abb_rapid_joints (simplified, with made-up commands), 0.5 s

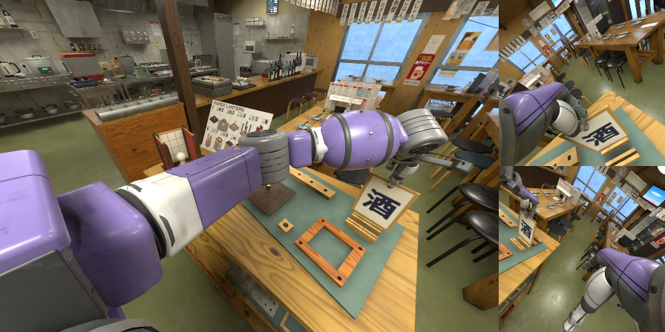R joints 85 88 -37 121 -97 82 -148, 421 -361 354, 0 0 -100, 100 0 0, 96, tips 15 -12 123, 21 106 124, 4 106 125, -13 107 122. L joints 101 8 -72 63 46 -69 44, 672 -34 225, 6 -2 -100, -98 18 -7, 0, tips 15 -39 124, 24 -51 126, 6 -52 124, -10 -42 56. Torso joints 472. Base. Head 40 37. Camera 133 56 555, 61 51 -60, 65 -76 0
T_ROB_R: MoveAbsJ [84.5,88.2,-36.9,121.0,-96.8,81.9,-147.6], v10, fine, tool0;
T_ROB_R: g_MoveTo 96.0;
T_ROB_R: Set_thumb [15.0,-12.0,123.1];
T_ROB_R: Set_index [21.1,105.7,124.2];
T_ROB_R: Set_middle [4.0,106.3,125.3];
T_ROB_R: Set_ring [-12.5,106.7,121.6];
T_ROB_L: MoveAbsJ [100.7,8.1,-72.3,62.6,46.1,-68.6,43.9], v10, fine, tool0;
T_ROB_L: g_MoveTo 0.0;
T_ROB_L: Set_thumb [14.6,-39.3,124.0];
T_ROB_L: Set_index [24.3,-50.9,125.8];
T_ROB_L: Set_middle [6.1,-51.8,124.3];
T_ROB_L: Set_ring [-10.1,-42.2,55.9];
Set_torso [471.9];
Set_base [0.0,0.0,0.0];
Set_head [40.2,37.1];

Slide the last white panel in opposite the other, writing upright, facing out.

T_ROB_R: MoveAbsJ [84.6,88.2,-36.8,121.0,-96.7,82.0,-147.6], v10, fine, tool0;
T_ROB_R: Set_thumb [14.9,-12.0,123.1];
T_ROB_L: MoveAbsJ [102.7,20.7,-70.6,80.2,45.6,-80.9,54.8], v200, fine, tool0;
T_ROB_L: g_MoveTo 0.3;
T_ROB_L: Set_thumb [23.6,-89.0,89.1];
T_ROB_L: Set_index [15.8,-24.7,110.6];
T_ROB_L: Set_middle [4.2,-30.3,110.0];
T_ROB_L: Set_ring [-10.0,-41.9,56.5];
Set_head [40.3,37.1];
